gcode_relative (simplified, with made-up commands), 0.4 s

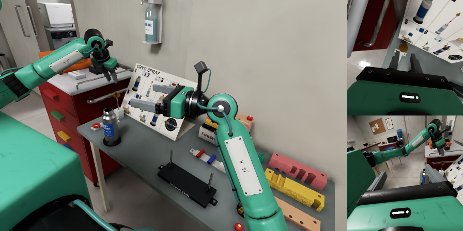R 433 -57 362, -11 99 -7, 99 10 -3, 110. L 682 328 238, 38 4 -93, 10 -99 0, 31. Base. Camera 49 -330 591, 76 37 -53, 47 -88 7

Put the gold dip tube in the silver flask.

T1 G91 G1 X0.4 Y0.1 Z-0.2
T2 G91 G1 X2.7 Y2.1 Z-28.2 A-0.5 B0.2 C1.2 S40.0
